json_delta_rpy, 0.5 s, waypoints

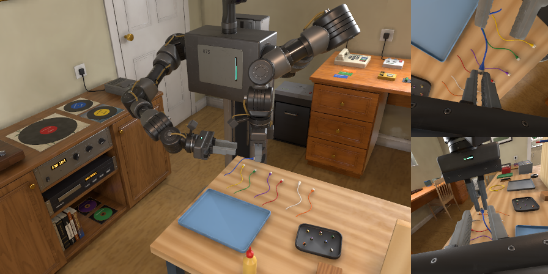R 485 253 976, -34 94 -6, 94 34 0, 28. L 455 332 952, 0 0 -100, -92 -38 0, 9. Camera 1314 716 1581, -71 -49 -51, -54 84 -5

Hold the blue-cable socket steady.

{"right": {"position": {"x": -2.6, "y": 3.2, "z": -2.2}, "rotation": {"roll": 0.0, "pitch": -0.1, "yaw": -0.1}}, "left": {"position": {"x": 2.0, "y": -5.7, "z": 1.1}, "rotation": {"roll": 0.0, "pitch": -0.2, "yaw": -2.3}, "grip": 0.00}}
